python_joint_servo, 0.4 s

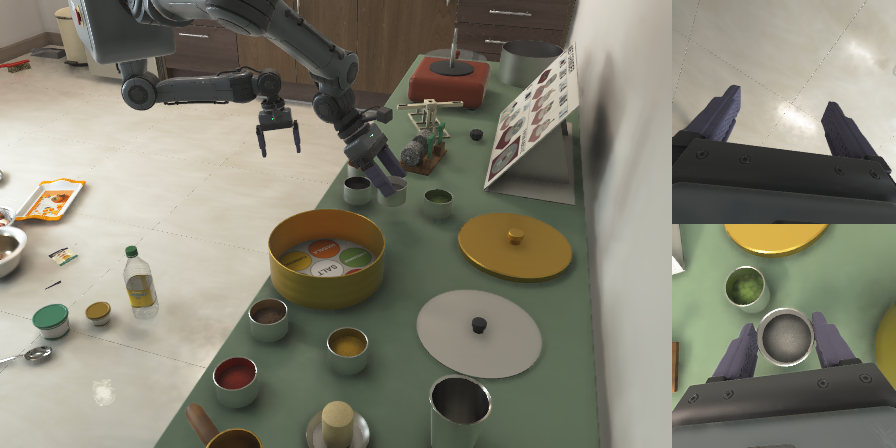R joints -14 103 -20 121 -45 -45 -13, 383 -578 761, 40 -52 -76, -80 -61 -1, 62. L joints -3 -6 -27 97 3 -91 87, 386 3 581, 5 -16 -99, -89 44 -12, 94. Torso joints 265. Base. Camera -236 -1408 1352, 41 72 -56, 87 -50 0
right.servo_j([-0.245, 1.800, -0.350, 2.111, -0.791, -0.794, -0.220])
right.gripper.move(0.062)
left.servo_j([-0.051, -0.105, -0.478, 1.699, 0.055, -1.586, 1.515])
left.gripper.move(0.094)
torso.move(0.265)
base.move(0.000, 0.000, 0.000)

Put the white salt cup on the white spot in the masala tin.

right.servo_j([-0.023, 2.109, -0.724, 2.253, -0.555, -0.673, -0.183])
right.gripper.move(0.055)
